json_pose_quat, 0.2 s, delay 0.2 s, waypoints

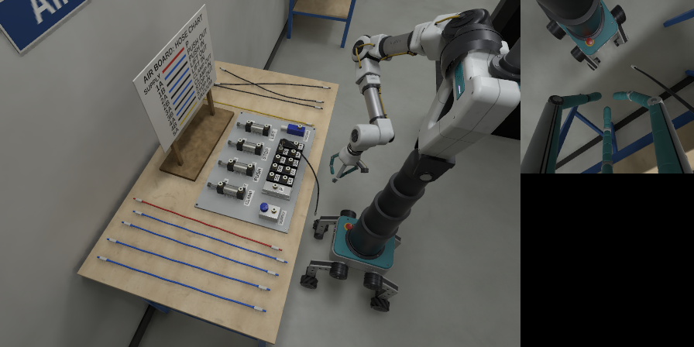R 239 -85 767, 14 -4 -99, 93 35 12, 26, tips 0 -20 199, 17 10 199, -17 10 200. Base. Camera 331 692 1841, 17 -53 -83, -95 -30 -1
{"arm": {"position": [0.239, -0.085, 0.767], "rotation": [0.069, 0.570, 0.818, 0.026], "gripper": 0.026, "thumb": [0.000, -0.020, 0.199], "index": [0.017, 0.010, 0.199], "middle": [-0.017, 0.010, 0.200]}, "base": [0.000, 0.000, 0.000]}

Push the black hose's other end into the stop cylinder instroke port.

{"arm": {"position": [0.240, -0.074, 0.757], "rotation": [0.068, 0.570, 0.819, 0.028], "index": [0.017, 0.010, 0.200], "middle": [-0.017, 0.009, 0.200]}}
